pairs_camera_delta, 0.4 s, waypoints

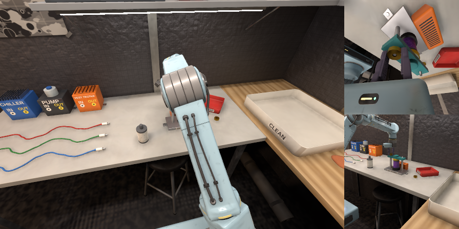R 8 -65 772, -1 77 64, 24 -62 75, 27. Base. Head -12 40. Camera 1426, 0 -77 -64

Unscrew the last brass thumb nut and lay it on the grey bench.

position x=-13 y=+1 z=-3 rotation rx=+0.6 ry=-41.3 rz=-34.4 grip=-27 | base forward=+0 left=+0 turn_left=+0.0 | head pan=-0.1 tilt=+0.0
